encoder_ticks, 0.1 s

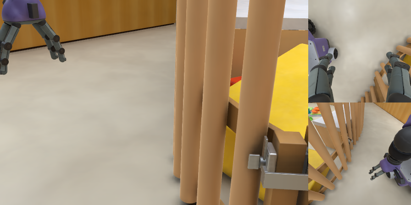R joints -104 50 12 93 -15 38 33, -139 498 506, 0 0 -100, 0 100 0, 126, tips 18 -74 147, 18 74 147, -18 74 147, -18 -74 147. Torso joints 234. Camera 618 126 717, -64 67 -37, 72 69 0
868,2617,2182,3107,1882,2485,2422,126,18,-74,147,18,74,147,-18,74,147,-18,-74,147,234

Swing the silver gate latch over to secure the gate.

870,2609,2185,3108,1883,2493,2421,126,18,-74,147,18,74,147,-18,74,147,-18,-74,147,209
